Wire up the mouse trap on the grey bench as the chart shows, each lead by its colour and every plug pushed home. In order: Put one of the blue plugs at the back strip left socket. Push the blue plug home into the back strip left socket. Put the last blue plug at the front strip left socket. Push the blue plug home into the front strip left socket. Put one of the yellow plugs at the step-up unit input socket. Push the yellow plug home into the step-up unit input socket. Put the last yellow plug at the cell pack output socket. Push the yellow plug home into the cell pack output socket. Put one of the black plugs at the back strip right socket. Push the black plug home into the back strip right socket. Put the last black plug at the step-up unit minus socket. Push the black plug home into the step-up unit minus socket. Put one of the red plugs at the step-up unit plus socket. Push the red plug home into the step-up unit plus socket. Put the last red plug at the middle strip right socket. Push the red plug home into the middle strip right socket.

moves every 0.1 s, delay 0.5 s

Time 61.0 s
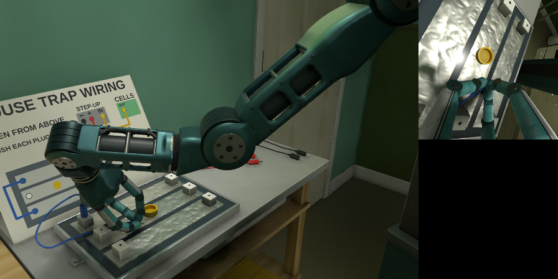C524 R462616412554582516565471429000t500489650i500500648m489506651e508563396

Rt500505498i495497497m507496497
Rt500499500i501500500m499500500
Rt500499500i501501500m499501500
Rt500498500i501501500m498501500
Rt500498500i502501500m498501500
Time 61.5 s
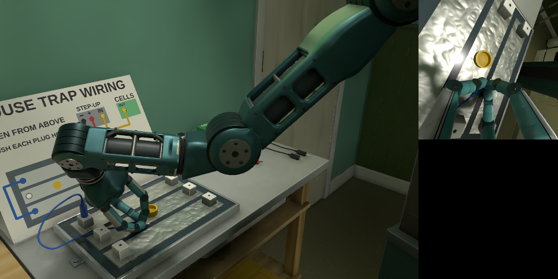C524 R463617413554582517566471431000t500489649i500500648m489506651e510565397

Rt500494500i507504501m494503500
Rt500489502i517510503m491505501
Rt500488502i516509503
Rt500493502i511506503m497502501
Rt500494503
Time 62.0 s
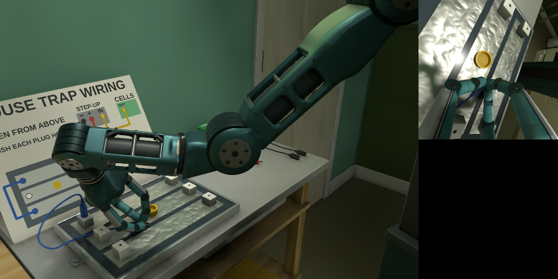C524 R463617413554582517566471431004t500486650i502501648m488507651e510565397

R499497501t500497501i499500500
R498494501t500504499i491495496m508495497
R495492500501500498500t500511496i485491493m515491493
R491491498501500497500t500512496i486492493m514492493
R489490498501500496500t500495503i509505504m493504504
